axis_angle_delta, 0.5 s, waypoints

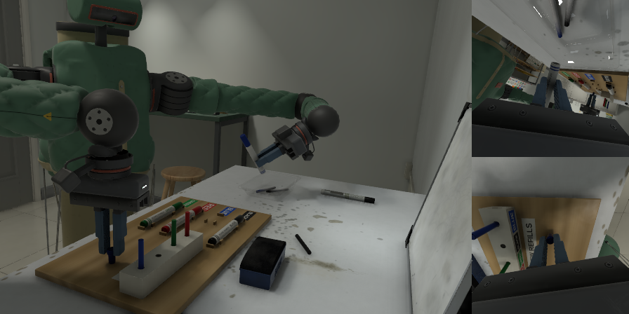R 793 -87 42, 0 0 -100, -61 -79 0, 14. L 538 342 101, -26 -79 -55, 97 -21 -16, 15. Base. Camera 1359 -172 320, -86 46 -22, 46 89 5

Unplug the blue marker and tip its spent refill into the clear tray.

right position: 0.0 0.0 0.0; gripper: 0.0
left position: -0.1 -0.1 0.0; rotation: 0.92 0.13 -0.38 0.2; gripper: 0.0
